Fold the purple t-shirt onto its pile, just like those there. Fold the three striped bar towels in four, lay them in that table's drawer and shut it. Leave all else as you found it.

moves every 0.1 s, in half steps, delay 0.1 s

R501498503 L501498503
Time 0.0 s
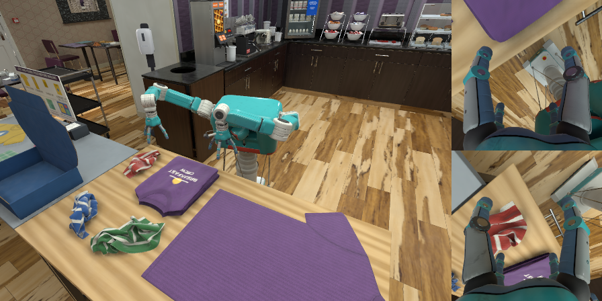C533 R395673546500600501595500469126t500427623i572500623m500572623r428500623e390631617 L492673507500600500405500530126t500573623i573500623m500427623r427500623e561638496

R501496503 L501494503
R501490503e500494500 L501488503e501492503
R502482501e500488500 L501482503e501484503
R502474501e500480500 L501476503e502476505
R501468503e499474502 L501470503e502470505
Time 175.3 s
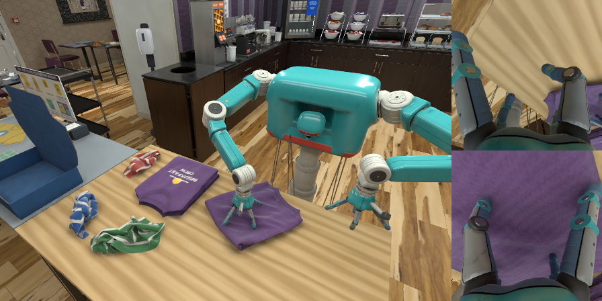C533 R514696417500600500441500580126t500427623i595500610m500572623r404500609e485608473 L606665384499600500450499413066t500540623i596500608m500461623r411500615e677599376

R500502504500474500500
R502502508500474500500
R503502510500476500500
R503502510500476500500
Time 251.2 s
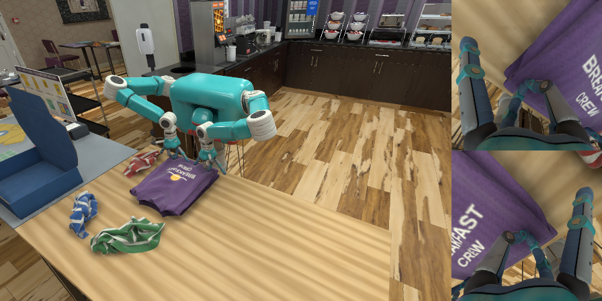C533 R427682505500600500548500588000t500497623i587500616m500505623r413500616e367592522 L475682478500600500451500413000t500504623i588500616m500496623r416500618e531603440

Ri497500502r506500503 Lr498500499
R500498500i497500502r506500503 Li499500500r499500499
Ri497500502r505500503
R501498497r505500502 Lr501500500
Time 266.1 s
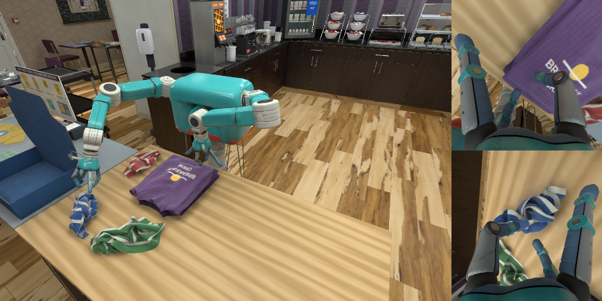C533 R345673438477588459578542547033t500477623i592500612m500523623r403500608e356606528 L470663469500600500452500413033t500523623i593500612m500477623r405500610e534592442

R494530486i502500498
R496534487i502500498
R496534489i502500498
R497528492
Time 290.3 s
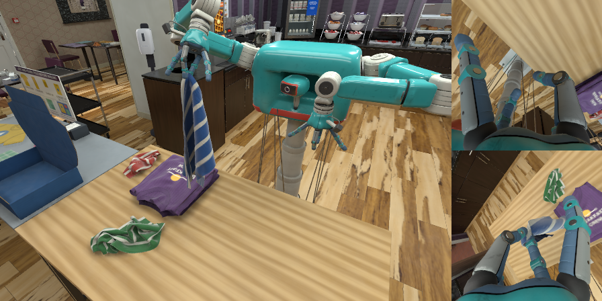C533 R470553424472582450542557571000t500493625i575500622m500504627r425500622e456534513 L577616426501600500450500414033t500523623i593500612m500477623r405500610e643561397

B498469488
B498468493
hold
hold
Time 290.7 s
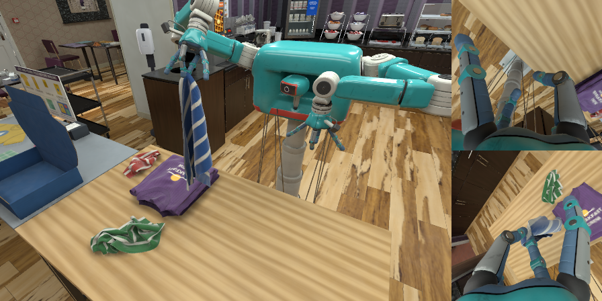C533 R469553426471582451543557570000t500493625i575500622m500504627r425500622e456534515 L576616426500600500448500414033t500523623i593500612m500477623r405500610e641561396

hold
L500496503500498500500
hold
hold
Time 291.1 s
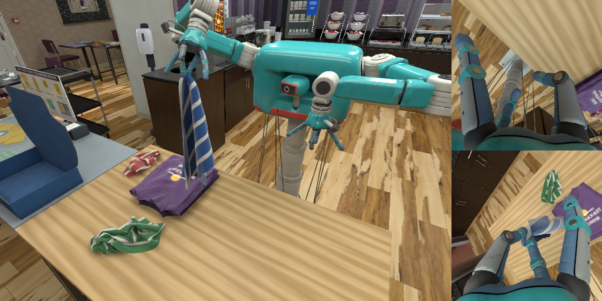C533 R468553427471582451543557570000t500493625i575500622m500504627r425500622e457534516 L575616426501600500448500414033t500523623i593500612m500477623r405500610e641560396

L503498503
R503496503
hold
R500498500 B500500500
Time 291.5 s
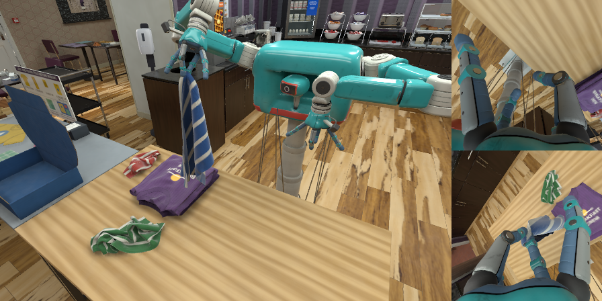C533 R468553428470582451543557570000t500493625i575500622m500504627r425500622e457534516 L576616426500600500448500414033t500523623i593500612m500477623r405500610e641561396

E504503
E521518
E545536
E560548
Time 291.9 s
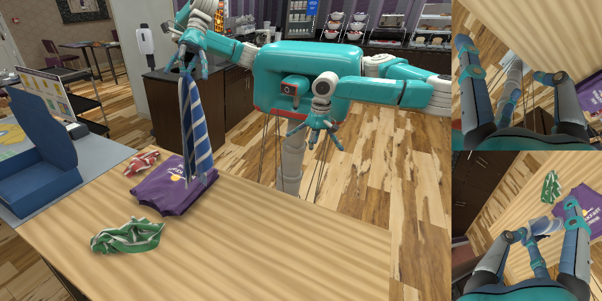C533 R468553428470582451543557570000t500493625i575500622m500504627r425500622e457534516 L575616426500600500448500415033t500523623i593500612m500477623r405500610e640561395

E553543
hold
hold
hold
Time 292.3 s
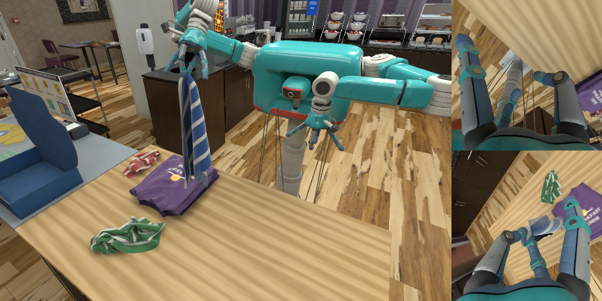C533 R468553428470582451543557570000t500493625i575500622m500504627r425500622e457534516 L575616426500600500448500415033t500523623i593500612m500477623r405500610e640561395

hold
hold
hold
hold
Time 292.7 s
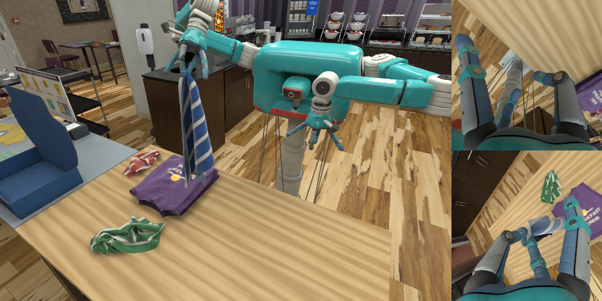C533 R468553428470582451543557570000t500493625i575500622m500504627r425500622e457534516 L576616426500600500448500415033t500523623i593500612m500477623r405500610e640561395

hold
hold
hold
hold
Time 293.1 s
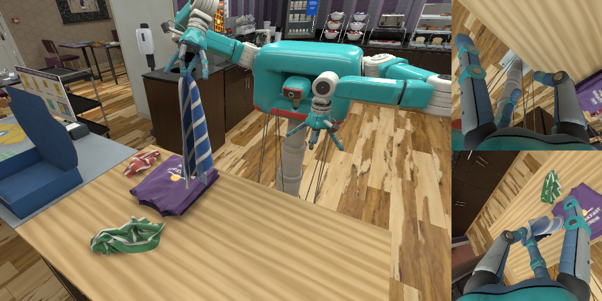C533 R468553428470582451543557570000t500493625i575500622m500504627r425500622e457534516 L576616426500600500448500415033t500523623i593500612m500477623r405500610e640561395

hold
hold
hold
hold
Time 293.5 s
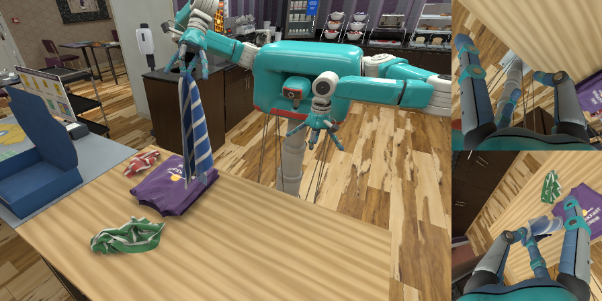C533 R468553428470582451543557570000t500493625i575500622m500504627r425500622e457534516 L576616426500600500448500415033t500523623i593500612m500477623r405500610e640561395

hold
hold
hold
hold
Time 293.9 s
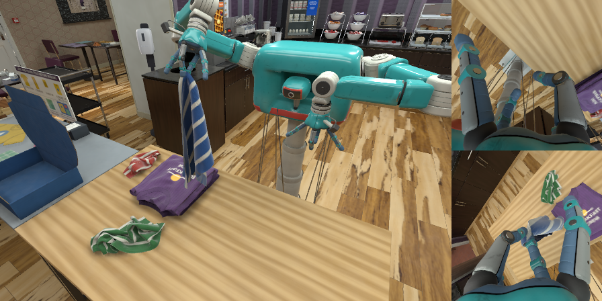C533 R468553428470582451543557570000t500493625i575500622m500504627r425500622e457534516 L576616426500600500448500415033t500523623i593500612m500477623r405500610e640561395

hold
hold
hold
hold
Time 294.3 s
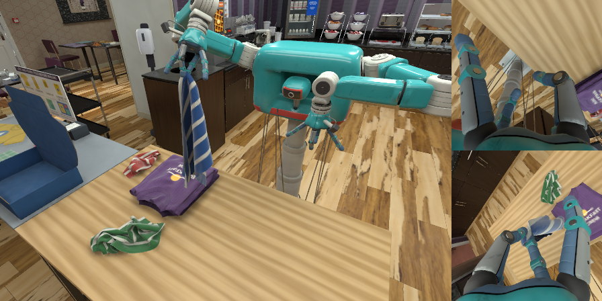C533 R468553428470582451543557570000t500493625i575500622m500504627r425500622e457534516 L576616426500600500448500415033t500523623i593500612m500477623r405500610e640561395

hold
hold
hold
hold
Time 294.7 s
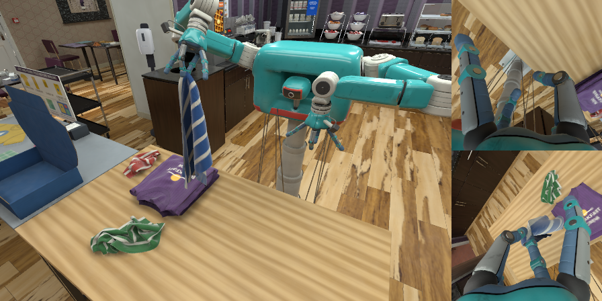C533 R468553428470582451543557570000t500493625i575500622m500504627r425500622e457534516 L576616426500600500448500415033t500523623i593500612m500477623r405500610e640561395

hold
hold
hold
hold
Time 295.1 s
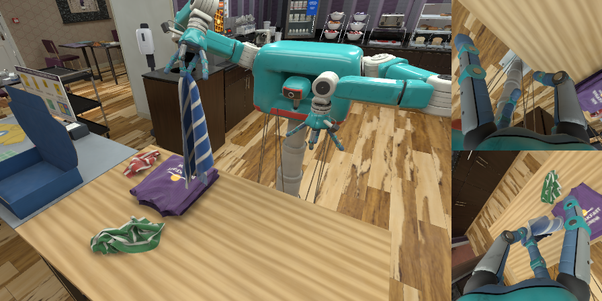C533 R468553428470582451543557570000t500493625i575500622m500504627r425500622e457534516 L576616426500600500448500415033t500523623i593500612m500477623r405500610e640561395

hold
hold
hold
hold
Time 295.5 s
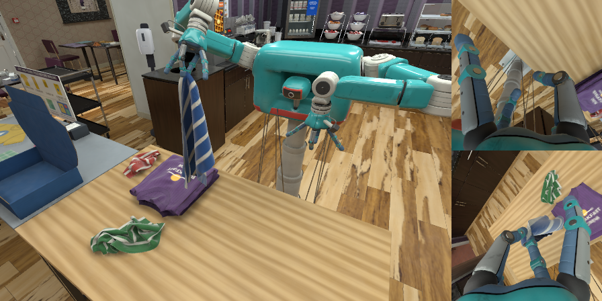C533 R468553428470582451543557570000t500493625i575500622m500504627r425500622e457534516 L576616426500600500448500415033t500523623i593500612m500477623r405500610e640561395

hold
hold
hold
hold
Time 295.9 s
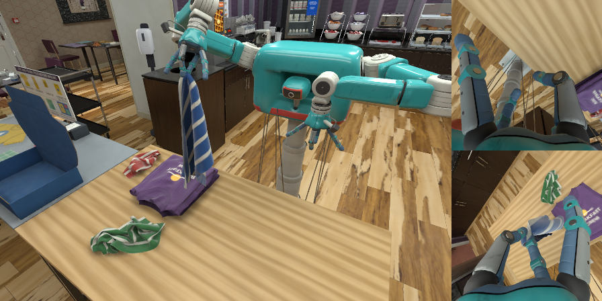C533 R468553428470582451543557570000t500493625i575500622m500504627r425500622e457534516 L576616426500600500448500415033t500523623i593500612m500477623r405500610e640561395

hold
hold
hold
R503496500499504498500 L501496502497506502500t500502500m500498500
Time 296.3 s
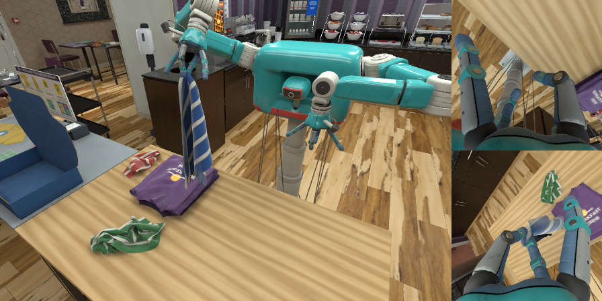C533 R468553428470582451543557570000t500493625i575500622m500504627r425500622e457534516 L576616426500600500448500415033t500523623i593500612m500477623r405500610e640561395

R506496498498508497500 L501496502494514502500t500504500m500496500
R509498496497512492500 L500496500491520501500m500497500
R510500493496514491500 L499498498490522503500t500502500
R510500493497516492500 L498498497489524505500
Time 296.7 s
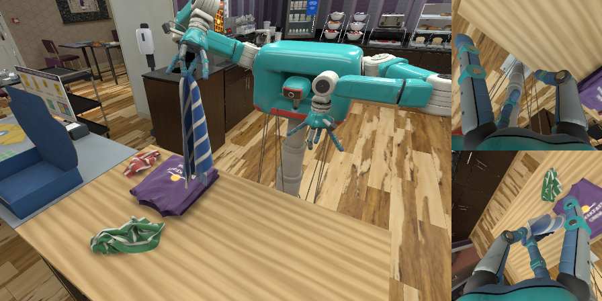C533 R470553426470582452551556565000t500493625i575500622m500505627r425500622e457534514 L575616426498600494437494422039t500527623i593500612m500474623r405500610e640560396

R510498493497516492500 L499496496489524505500
R514498492496514491500 L499496496488524504500
R514500492496514491500 L498496494488526504500
R511500492497516492500 L498498494488526504500
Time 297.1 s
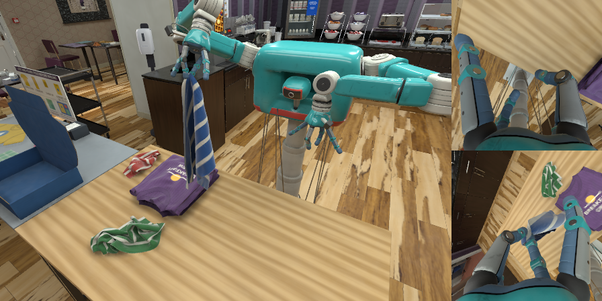C533 R472554424470583453562554557000t500493625i575500622m500505627r425500622e459534511 L574615424493599486424486436040t500527623i593500612m500474623r405500610e640559396

R513498491497516492500 L497498492488524504500
R516498491494516492500 L496496491488524504500
R516500491494516492500 L496496491489524505500
R516502491497514492500 L496496491489524505500
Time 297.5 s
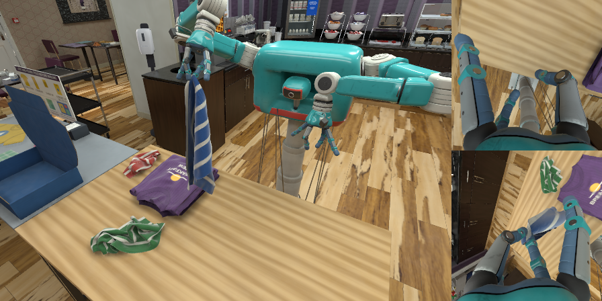C533 R475554422470583454572552547000t500493625i575500622m500505627r425500622e461533508 L573615422487597479414479453040t500527623i593500612m500474623r405500610e642559396

R515500490497514492500 L496498491490524503500
R516500488496516491500 L495498489490524503500
R516500488496516491500 L495498489488524504500
R517500490497514492500 L495498489489524505500
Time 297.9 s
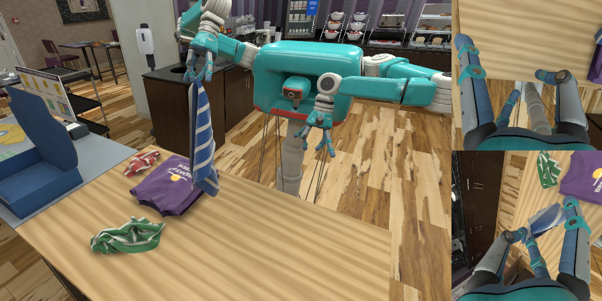C533 R478555419470584455580548537000t500493625i575500622m500505627r425500622e463533504 L572615419481595474408473471040t500527623i593500612m500474623r405500610e644559396

R517500490497514492500 L495498489489526505500
R517502490496516491500 L493496487488524504500
R516502488496516491500 L493496487488524504500
R516502488495516493500 L493496487488524504500
